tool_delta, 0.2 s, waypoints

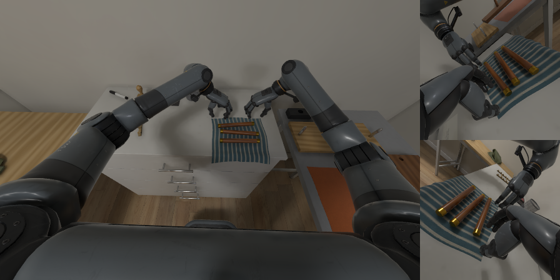R 222 483 489, 0 100 1, -100 0 2, 43, tips 17 17 124, 26 77 125, 6 76 124, -13 40 67. L 44 485 487, -1 100 0, -100 -1 3, 42, tips 17 -17 123, 26 -76 124, 6 -76 124, -13 -41 67. Base. Head 2 55. Camera 1394, 0 82 57, 100 0 0

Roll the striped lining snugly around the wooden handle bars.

R500500502500500501499t500500500i500500500m500501500r500499499 L499499502500500499501t500499500i500500500m500501500r500500499 B500500500
